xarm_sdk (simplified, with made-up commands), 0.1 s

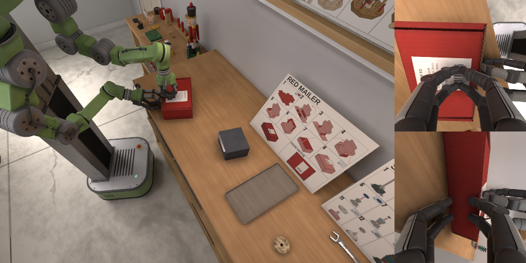R 424 28 41, 91 -3 -40, 40 -1 92, 28, tips 19 -22 146, 18 22 147, -18 22 147, -18 -22 147. L 487 26 87, 1 0 -100, -100 3 -1, 0, tips 18 4 146, 18 -7 146, -18 -9 146, -18 3 146. Base. Camera 601 -758 870, 1 57 -82, 100 -8 -4
right.set_servo_cartesian([424.1, 28.1, 41.2, 113.8, 0.0, 88.2])
right.set_gripper_position(189)
right.move_thumb(18.6, -22.3, 146.4)
right.move_index(18.4, 21.7, 146.5)
right.move_middle(-18.4, 21.6, 146.7)
right.move_ring(-18.4, -21.6, 146.5)
left.set_servo_cartesian([487.0, 26.2, 87.1, -179.4, -0.2, -91.6])
left.set_gripper_position(0)
left.move_thumb(18.2, 4.3, 146.1)
left.move_index(18.4, -7.4, 146.0)
left.move_middle(-18.4, -8.6, 145.8)
left.move_ring(-18.4, 3.1, 145.9)
base.move(0.0, 0.0, 0.0)

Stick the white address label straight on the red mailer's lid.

right.set_servo_cartesian([425.3, 28.0, 40.3, 113.8, 0.0, 88.2])
right.set_gripper_position(200)
right.move_thumb(18.1, -21.6, 145.9)
right.move_index(18.4, 23.4, 147.3)
right.move_middle(-18.4, 23.1, 147.2)
right.move_ring(-18.4, -21.7, 146.5)
left.set_servo_cartesian([478.5, 27.2, 81.8, -180.1, -0.1, -91.7])
left.set_gripper_position(2)
left.move_thumb(18.2, -1.0, 143.7)
left.move_index(18.4, 1.3, 142.7)
left.move_middle(-18.4, 0.7, 142.3)
left.move_ring(-18.4, -3.9, 142.7)
base.move(0.0, 0.1, 0.0)
